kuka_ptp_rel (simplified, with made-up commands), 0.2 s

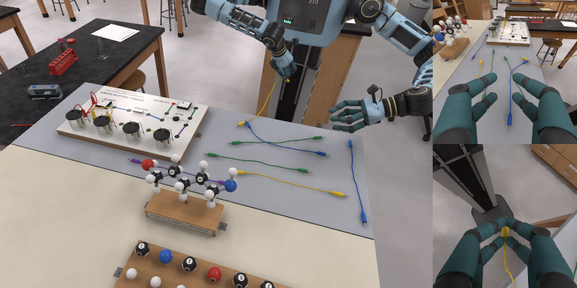R joints 96 27 -105 121 118 -61 22, 241 24 999, -45 27 -85, 50 87 1, 0, tips 19 -4 131, 19 7 131, -19 9 131, -19 -8 131. L joints 29 71 -33 92 -46 63 -167, 505 264 1038, 26 -85 -45, -96 -29 0, 23, tips 19 20 131, 19 -20 131, -19 -20 131, -19 20 131. Torso joints 749. Base. Camera 1286 244 1585, -63 -33 -70, -48 88 2

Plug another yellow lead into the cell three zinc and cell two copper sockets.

R: PTP_REL {A1 0.64, A2 -0.38, A3 -1.85, A4 2.51, A5 -5.91, A6 -4.69, A7 -9.75}
L: PTP_REL {A1 -2.12, A2 -1.12, A3 -3.78, A4 9.81, A5 -7.25, A6 -15.34, A7 8.28}
